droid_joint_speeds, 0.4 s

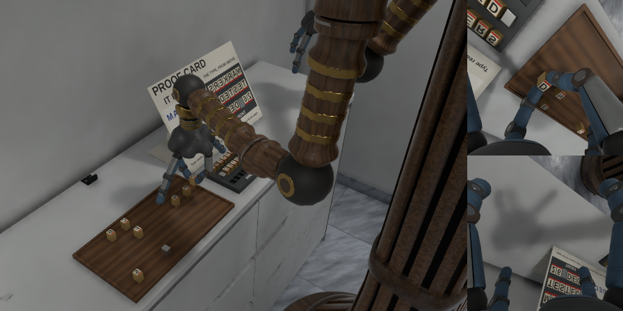R joints -51 27 83 106 -29 -108 -130, 569 -350 1122, 0 0 -100, 0 100 0, 195, tips 0 -110 179, 109 0 179, 0 109 179, -109 0 179. L joints -55 -9 50 101 6 -95 18, 498 260 977, 0 1 -100, -98 -21 0, 16, tips 0 17 179, 138 0 164, 0 -19 180, -138 0 164. Torso joints 732. Camera -300 833 1826, 58 -53 -62, -67 -74 1

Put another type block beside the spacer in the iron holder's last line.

[0.00, 0.00, 0.00, 0.00, 0.00, 0.00, 0.00, 0.00, 0.000, 0.000, 0.000, 0.000, 0.000, 0.000, 0.000, 0.000, 0.000, 0.000, 0.000, 0.000, -0.09, 0.01, -0.41, 0.04, -0.06, -0.01, 0.50, 0.99, 0.000, 0.000, 0.000, 0.000, 0.000, 0.000, 0.000, 0.000, 0.000, 0.000, 0.000, 0.000, 0.000]
